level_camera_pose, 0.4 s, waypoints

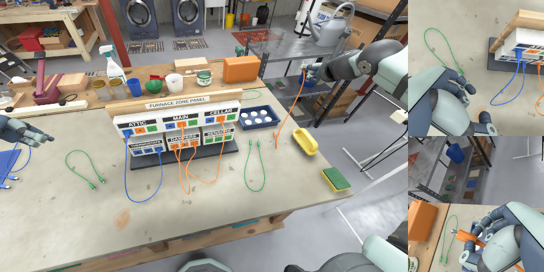R 356 307 585, -52 31 80, 76 59 26, 3, tips 15 27 91, 16 47 92, 5 38 53, -9 35 48. L -385 331 275, 82 57 -8, 46 -72 -52, 19, tips 14 -17 90, 14 -62 91, 5 -36 63, -8 -34 56. Base. Head -8 49. Camera 683, 0 75 66, 100 0 0
R589577396448531580576559526003t500500500i500500500m500500500r500500500 L404583319582557492546428448019t500500500i500500500m500500500r500500500 B500500500 E500500

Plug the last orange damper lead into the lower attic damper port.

R592553397446511584566567534000t500505498i501495498
